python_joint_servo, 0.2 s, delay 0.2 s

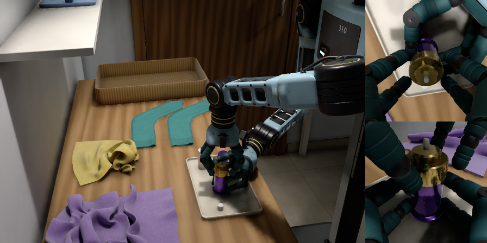R joints -5 -1 -42 91 -15 -9 102, 460 132 817, 75 63 -18, 64 -76 0, 30, tips 19 -23 130, 19 23 131, -19 23 131, -19 -23 130. L joints 97 36 -114 101 -88 70 -130, 463 134 862, 0 0 -100, -97 22 0, 38, tips 19 27 131, 19 -27 131, -19 -26 131, -19 27 131. Torso joints 680. Base. Camera 676 950 1466, -12 -87 -48, -99 15 -3
right.servo_j([-0.084, -0.017, -0.731, 1.595, -0.270, -0.151, 1.772])
right.gripper.move(0.030)
right.move_thumb(0.019, -0.023, 0.130)
right.move_index(0.019, 0.023, 0.131)
right.move_middle(-0.019, 0.023, 0.131)
right.move_ring(-0.019, -0.023, 0.130)
left.servo_j([1.699, 0.623, -1.983, 1.758, -1.530, 1.223, -2.261])
left.gripper.move(0.038)
left.move_thumb(0.019, 0.027, 0.131)
left.move_index(0.019, -0.027, 0.131)
left.move_middle(-0.019, -0.026, 0.131)
left.move_ring(-0.019, 0.027, 0.131)
torso.move(0.680)
base.move(0.000, 0.000, 0.000)

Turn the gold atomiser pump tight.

right.servo_j([-0.083, -0.015, -0.733, 1.602, -0.269, -0.157, 1.773])
right.gripper.move(0.015)
right.move_thumb(0.019, -0.004, 0.124)
right.move_index(0.019, -0.007, 0.117)
right.move_middle(-0.019, -0.008, 0.116)
right.move_ring(-0.019, 0.008, 0.116)
left.servo_j([1.733, 0.616, -2.016, 1.756, -1.496, 1.204, -1.246])
left.move_middle(-0.019, -0.027, 0.131)
torso.move(0.677)
